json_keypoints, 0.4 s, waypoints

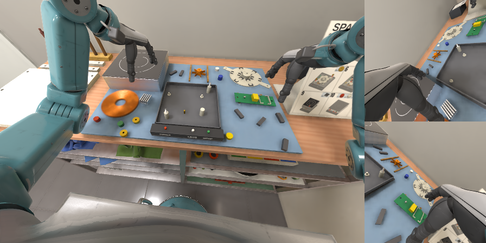R 520 -244 138, 0 0 -100, 100 0 0, 96, tips 15 -12 123, 23 106 124, 7 106 125. L 531 191 154, 0 0 -100, -94 34 0, 96, tips 15 12 123, 24 -106 124, 6 -106 125. Base. Camera 169 10 390, 57 7 -82, 13 -99 0
{"right": {"points": [520.3, -244.3, 257.8, 462.4, -244.4, 137.8, 578.4, -244.3, 137.9], "thumb": [15.1, -12.1, 123.0], "index": [23.3, 106.0, 124.2], "middle": [6.6, 106.4, 125.5]}, "left": {"points": [530.1, 190.2, 273.6, 476.1, 210.4, 153.4, 585.0, 170.6, 153.8], "thumb": [15.0, 11.8, 123.1], "index": [23.9, -105.5, 124.4], "middle": [6.3, -106.3, 125.1]}, "base": [0.0, 0.0, 0.000]}

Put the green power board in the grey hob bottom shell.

{"right": {"points": [519.8, -244.6, 258.5, 461.9, -244.7, 138.5, 577.9, -244.6, 138.5], "thumb": [15.2, -12.2, 123.5], "index": [23.4, 106.0, 124.3], "middle": [6.5, 106.6, 125.5]}, "left": {"points": [529.6, 189.9, 274.3, 475.6, 210.1, 154.1, 584.5, 170.2, 154.4], "thumb": [15.1, 11.9, 123.0], "index": [23.6, -105.3, 124.2], "middle": [6.3, -106.0, 125.2]}, "base": [56.4, 12.9, 0.028]}
